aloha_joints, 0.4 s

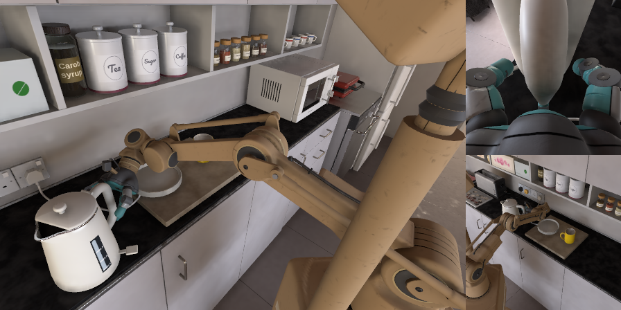R joints -53 75 114 59 105 21, 314 665 93, -82 29 -50, 52 73 -43, 96, tips 0 -58 120, 50 29 120, -50 29 119. Torso joints 110. Camera -219 412 651, 82 -12 -56, -9 -99 8
[-0.917, 1.311, 1.992, 1.027, 1.841, 0.362, 0.72, 0.000, -0.058, 0.120, 0.050, 0.029, 0.120, -0.050, 0.029, 0.119, 0.110]

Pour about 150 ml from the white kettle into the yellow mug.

[-0.918, 1.314, 1.994, 1.029, 1.840, 0.363, 0.67, 0.000, -0.055, 0.120, 0.047, 0.028, 0.120, -0.047, 0.027, 0.119, 0.110]
